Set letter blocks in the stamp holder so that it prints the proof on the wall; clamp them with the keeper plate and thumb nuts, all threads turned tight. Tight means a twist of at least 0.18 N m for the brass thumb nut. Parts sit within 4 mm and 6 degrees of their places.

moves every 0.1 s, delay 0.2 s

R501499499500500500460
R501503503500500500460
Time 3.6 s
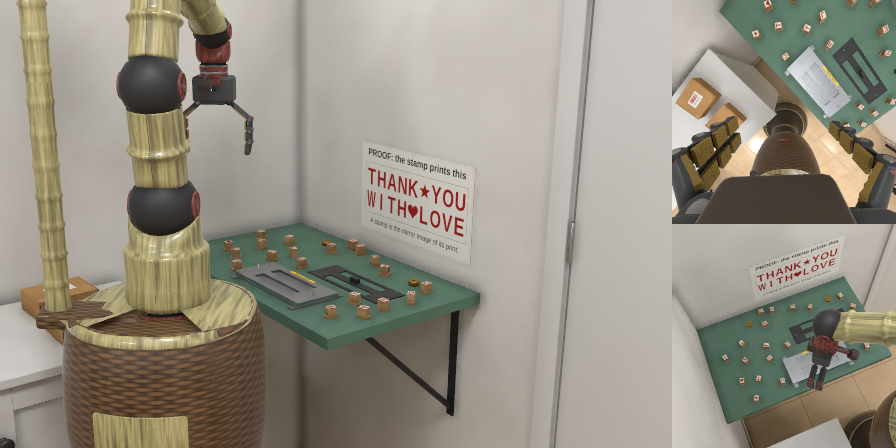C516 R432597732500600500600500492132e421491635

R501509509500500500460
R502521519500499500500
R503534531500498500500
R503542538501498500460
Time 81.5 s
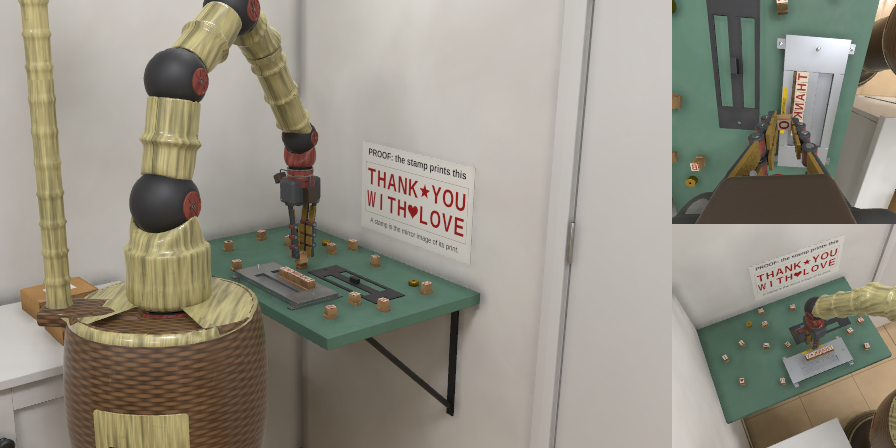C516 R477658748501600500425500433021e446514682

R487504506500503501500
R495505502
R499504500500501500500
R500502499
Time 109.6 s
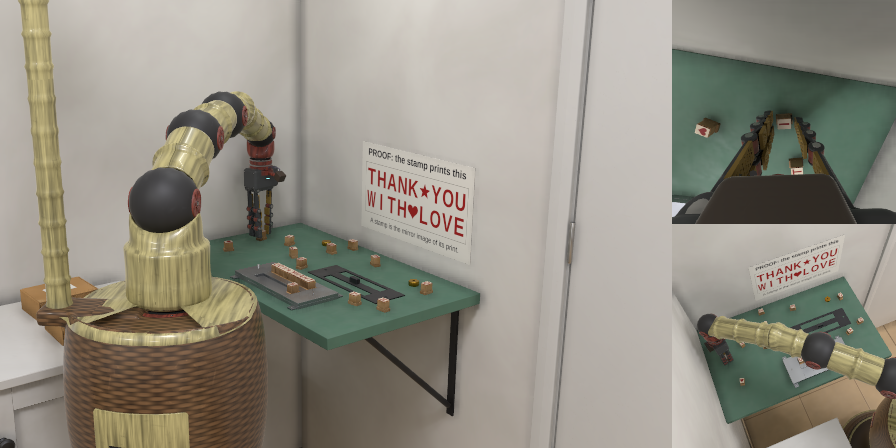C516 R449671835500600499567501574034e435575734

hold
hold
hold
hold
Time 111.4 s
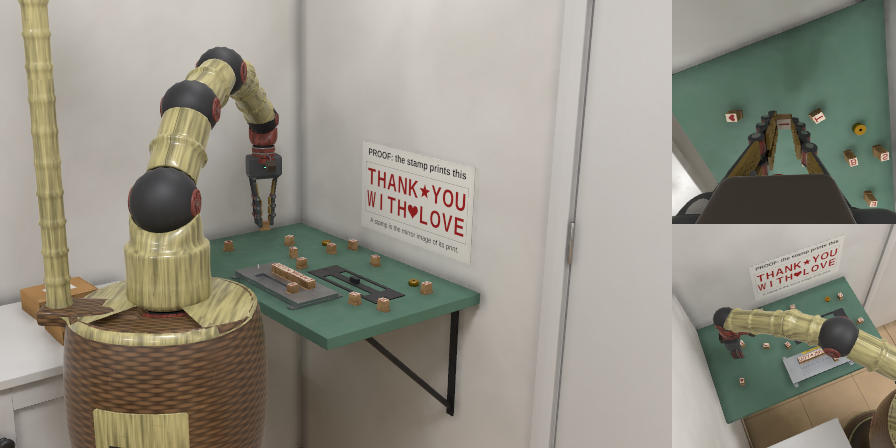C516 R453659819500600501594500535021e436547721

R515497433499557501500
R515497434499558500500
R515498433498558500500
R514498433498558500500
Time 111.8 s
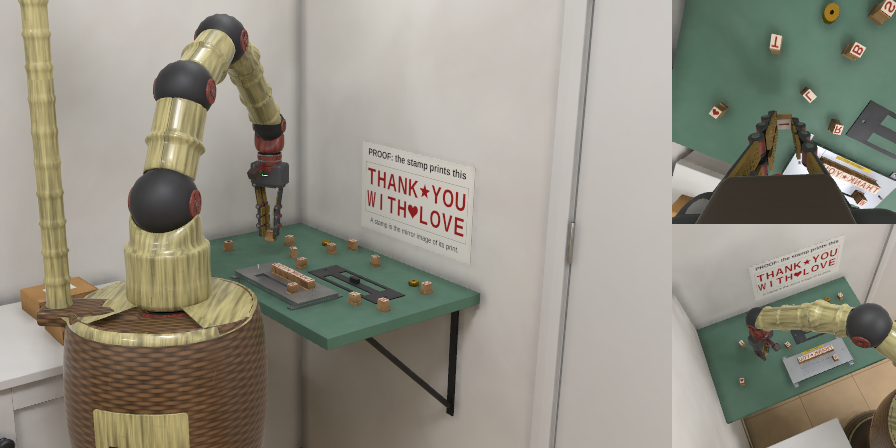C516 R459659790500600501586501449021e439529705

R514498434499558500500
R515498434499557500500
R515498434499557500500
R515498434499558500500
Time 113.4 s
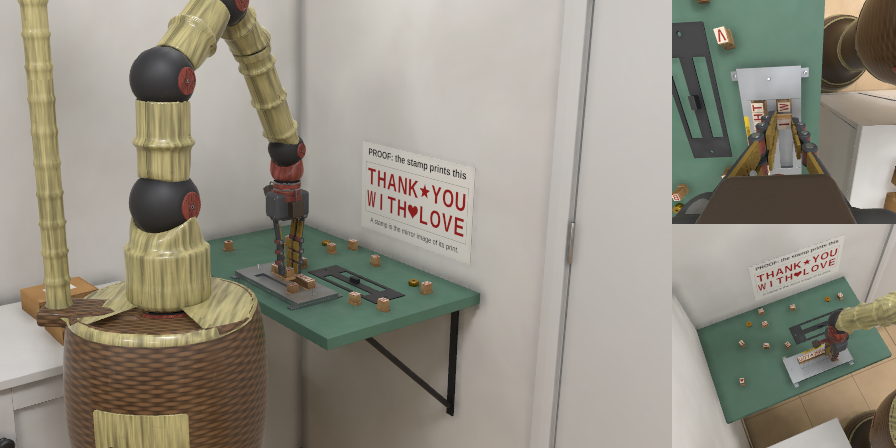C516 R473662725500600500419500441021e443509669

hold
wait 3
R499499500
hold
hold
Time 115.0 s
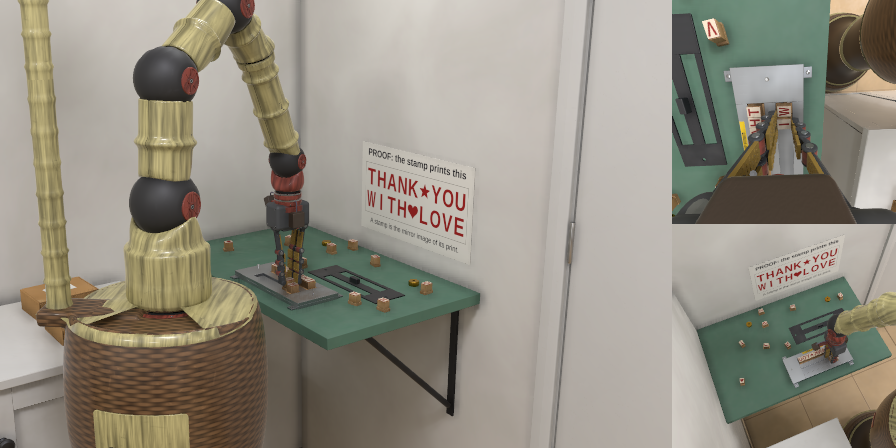C516 R473669724500600500419500441021e445513673

hold
hold
R500500499500500500513
hold
hold
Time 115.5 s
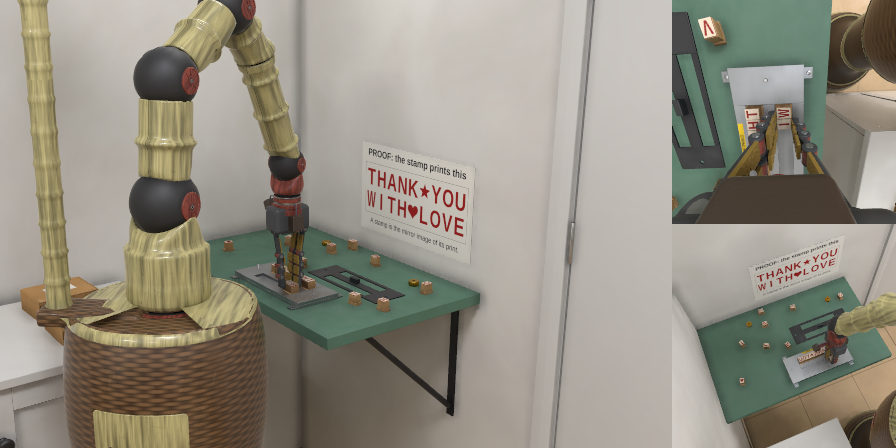C516 R473670724501600500419501441021e445513674

hold
hold
hold
hold
hold
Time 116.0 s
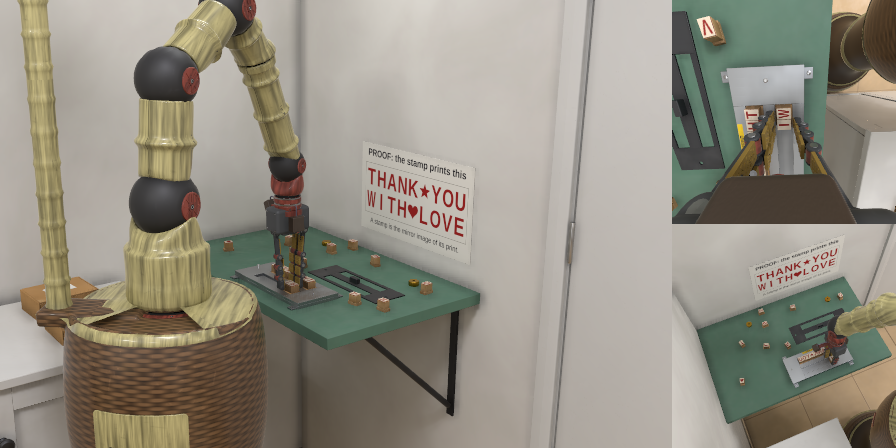C516 R473670724500600500419500441033e446514674

hold
R499498499
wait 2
R500489499
R500479501
R499475510
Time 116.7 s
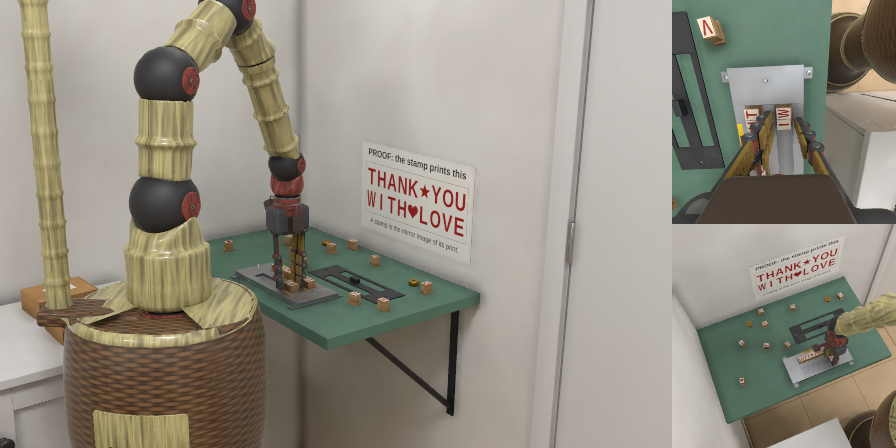C516 R473670724500600500419500441034e446514674

R498480521500498500500
R498487542500496500500
R498494558500495501500
R497498566500495501500
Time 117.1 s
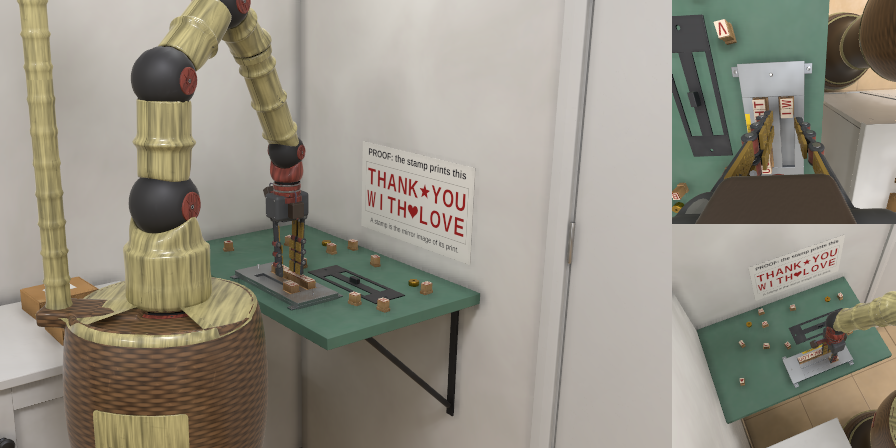C516 R473663727501600500419501441034e443510672

R497499566500495500500
R497498565501495500500
R497498565501495500500
R497499566501494500500
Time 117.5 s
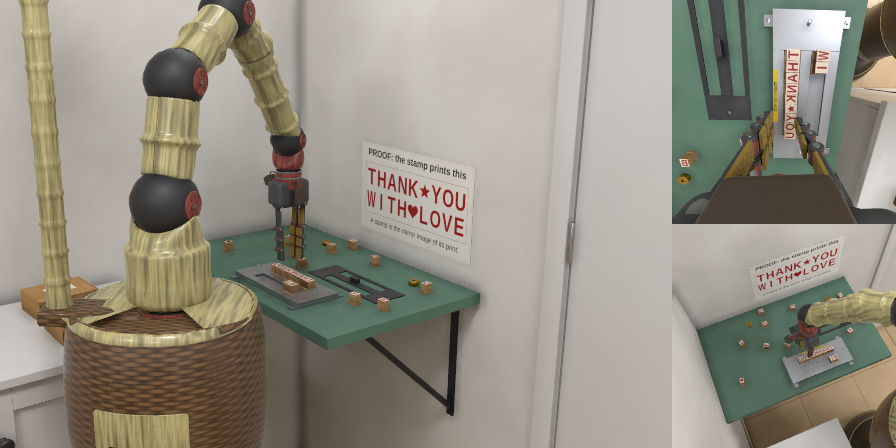C516 R472661754500600499424499435034e444517686

R497499566501494500500
R497499566502495500500
R497499566502495500500
R497499566502495500500
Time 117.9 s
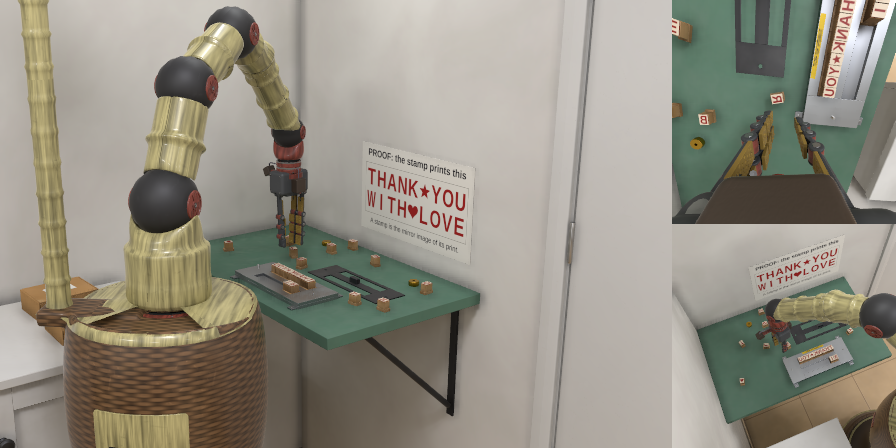C516 R471661781500600498430499429034e445529703

R497499564501495500500
R497500555501495500500
R498502543502496500500
R499504527
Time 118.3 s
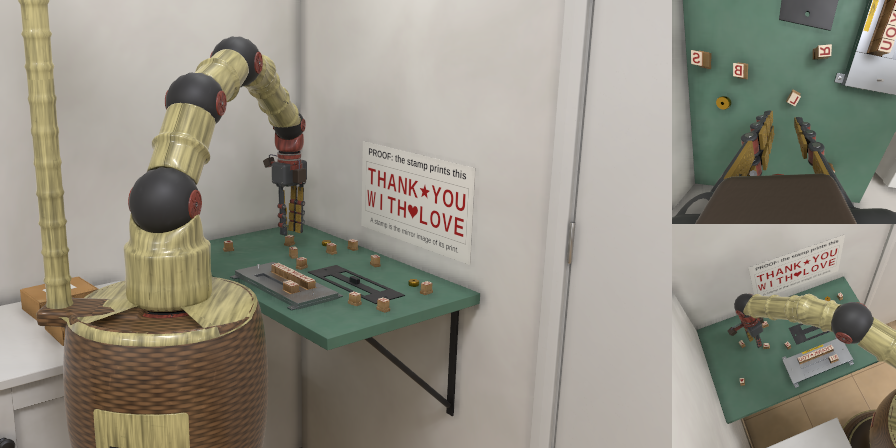C516 R471661809500600499435499424034e445546718

R500506514502499500500
R500507505
R500508500
R500505499
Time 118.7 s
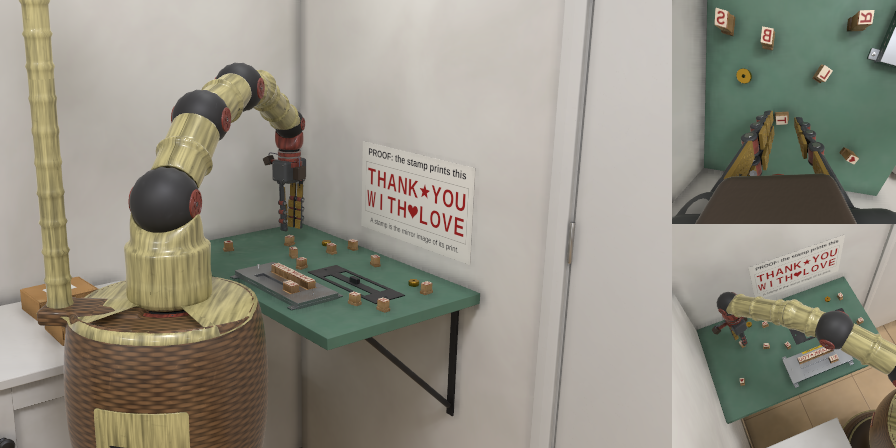C516 R470663823500600499438499422034e445559726

R500503498
hold
hold
hold
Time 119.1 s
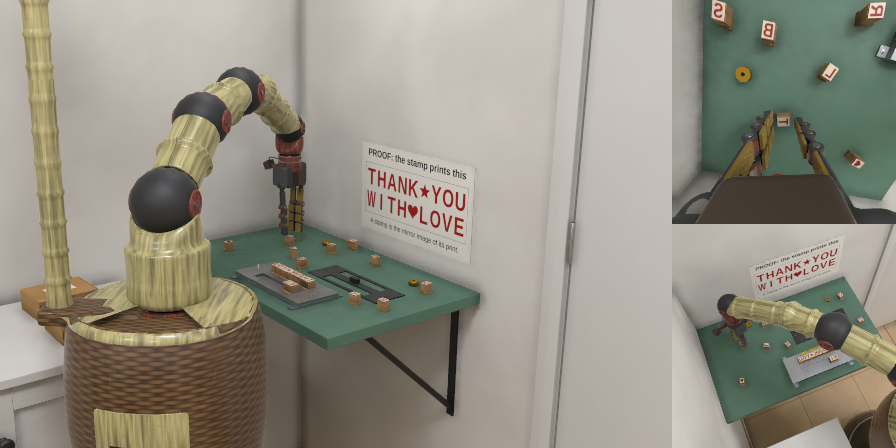C516 R470666823500600500438500422034e445560727

R500505499
R499511499
R499513499
R499508500
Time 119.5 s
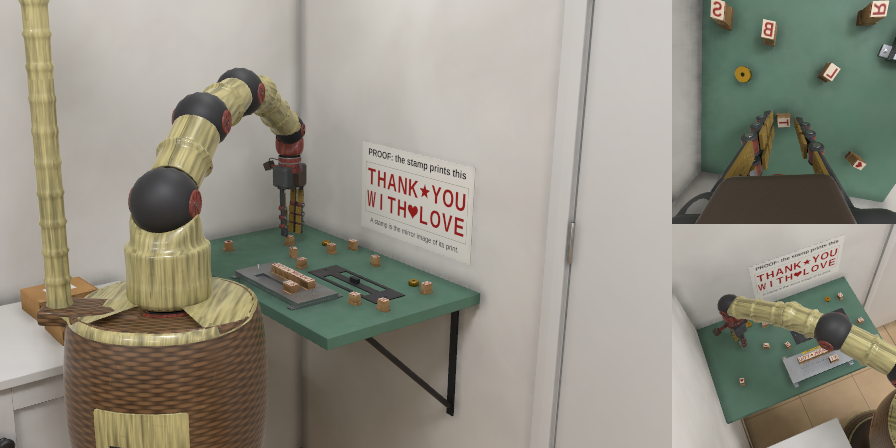C516 R470667823500600500438500422034e445561727

R500503499
hold
hold
hold
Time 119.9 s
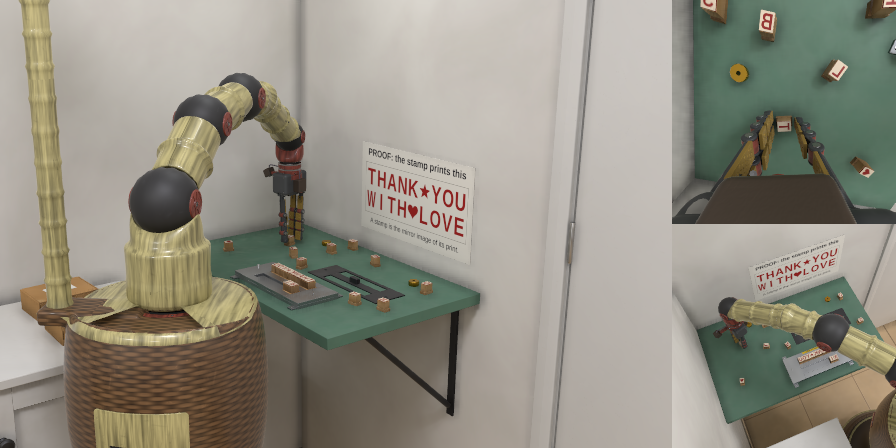C516 R470671823500600500438500422034e445564728

R499498498500500500476
hold
hold
R500498499
hold
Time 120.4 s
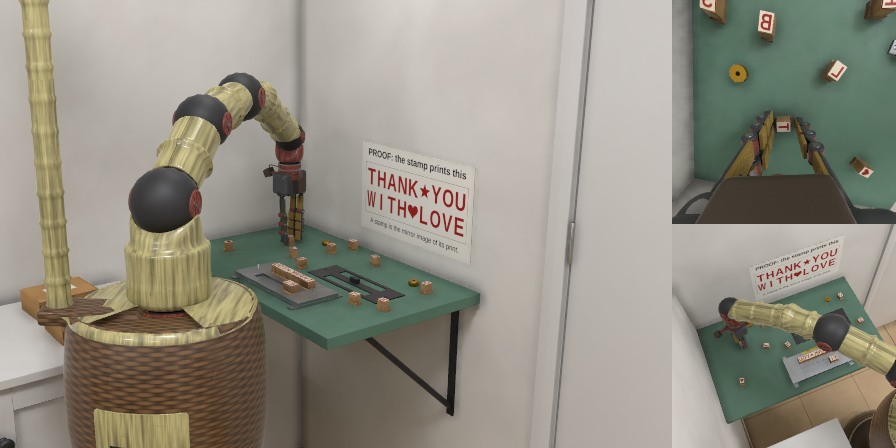C516 R470671823500600500438500422033e445564728

hold
hold
hold
hold
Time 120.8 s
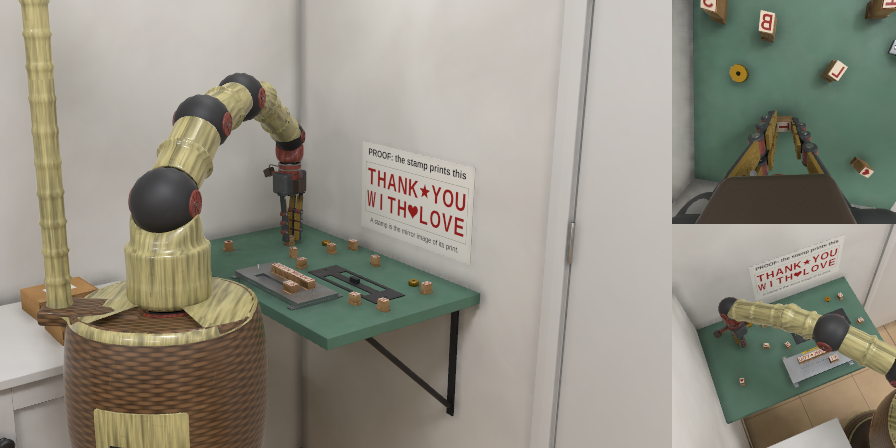C516 R470671823500600500438500422022e446564728

hold
R500485498
R500472497500499500500
R500466489500492500500
R499473477500481500500
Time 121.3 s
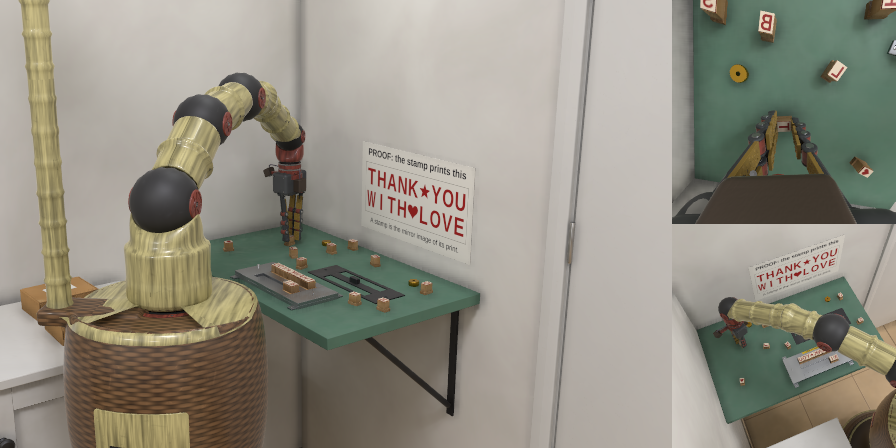C516 R470670823500600500438500422021e445563728

R500482460500466500500
R500488446500454500500
R501495436499447500500
R500497434499445500500
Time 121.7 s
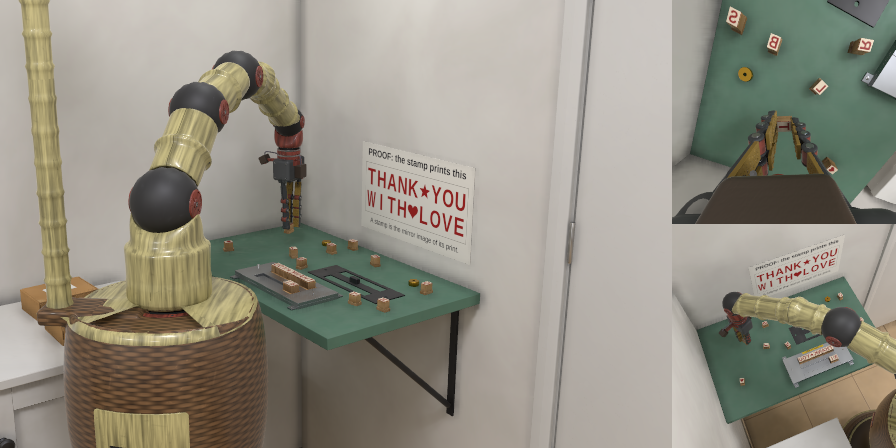C516 R470660817500600501453501412021e445548720

R500498435499444500500
R500498435499443500500
R501498434498443500500
R500498434498443500500
